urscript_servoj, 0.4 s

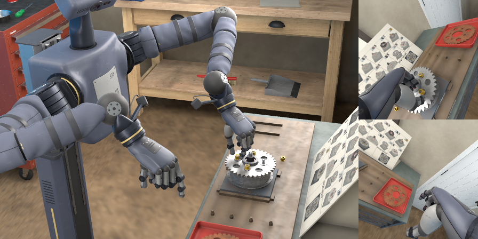R joints 119 81 -101 127 77 -76 48, 459 -323 1102, 0 0 -100, 100 0 0, 56, tips 15 -1 125, 15 95 126, 6 44 74, -10 40 65, -22 39 59. L joints 106 38 -114 119 57 -55 73, 506 77 972, -1 0 -100, -93 37 1, 9, tips 15 -30 125, 16 -63 126, 6 -44 72, -10 -41 66, -21 -39 59. Torso joints 697. Base. Camera 939 -1208 1826, -38 79 -48, 91 42 -4
servoj([2.0848, 1.4100, -1.7636, 2.2184, 1.3509, -1.3262, 0.8384]) # right
rq_move(107) # right
set_thumb([0.015, -0.001, 0.125]) # right
set_index([0.015, 0.095, 0.126]) # right
set_middle([0.006, 0.044, 0.074]) # right
set_ring([-0.010, 0.040, 0.065]) # right
set_little([-0.022, 0.039, 0.059]) # right
servoj([1.8465, 0.6635, -1.9916, 2.0767, 1.0023, -0.9599, 1.2774]) # left
rq_move(231) # left
set_thumb([0.015, -0.030, 0.125]) # left
set_index([0.016, -0.063, 0.126]) # left
set_middle([0.006, -0.044, 0.072]) # left
set_ring([-0.010, -0.041, 0.066]) # left
set_little([-0.021, -0.039, 0.059]) # left
set_torso([0.697])
set_base([0.000, 0.000, 0.0000])

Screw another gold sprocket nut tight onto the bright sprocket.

servoj([2.0866, 1.4079, -1.7621, 2.2162, 1.3537, -1.3283, 0.8379]) # right
rq_move(106) # right
set_index([0.015, 0.096, 0.126]) # right
set_middle([0.006, 0.044, 0.073]) # right
set_ring([-0.010, 0.040, 0.066]) # right
set_little([-0.021, 0.038, 0.059]) # right
servoj([1.8065, 0.4052, -1.9186, 1.9842, 1.0919, -1.5501, 2.0865]) # left
rq_move(230) # left
set_thumb([0.015, -0.029, 0.125]) # left
set_index([0.016, -0.064, 0.126]) # left
set_middle([0.006, -0.044, 0.074]) # left
set_torso([0.696])
set_base([0.000, 0.000, 0.0001])
